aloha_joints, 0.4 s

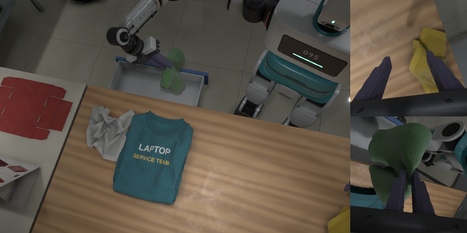R joints 84 82 -75 82 -64 115 151, 330 -454 1042, -31 43 -85, -52 67 53, 12. L joints 122 78 -123 123 86 -84 43, 383 375 974, 11 9 -99, 2 100 9, 68. Torso joints 396. Base. Camera 742 -12 2072, -22 -27 -94, -55 83 -10
[2.128, 1.368, -2.148, 2.154, 1.504, -1.472, 0.744, 0.53, 1.463, 1.430, -1.317, 1.438, -1.110, 2.012, 2.640, 0.09, 0.396, 0.000, 0.000, 0.000]

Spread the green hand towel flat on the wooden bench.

[2.153, 1.366, -2.164, 2.153, 1.513, -1.476, 0.742, 0.53, 1.948, 1.348, -1.753, 1.513, -1.094, 2.003, 2.625, 0.06, 0.394, 0.000, 0.000, 0.000]
